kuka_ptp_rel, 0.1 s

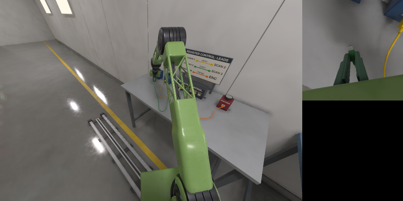R joints -1 47 82 0 39 15, 1035 23 52, 21 1 -98, -24 -97 -6, 15. Torso joints 575. Base. Head -7 41. Camera 23 185 654, 75 -9 -66, -12 -99 0

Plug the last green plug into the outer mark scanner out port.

PTP_REL {A1 -0.58, A2 0.76, A3 -1.63, A4 -3.72, A5 0.66, A6 6.04}
GRIP(7.7)
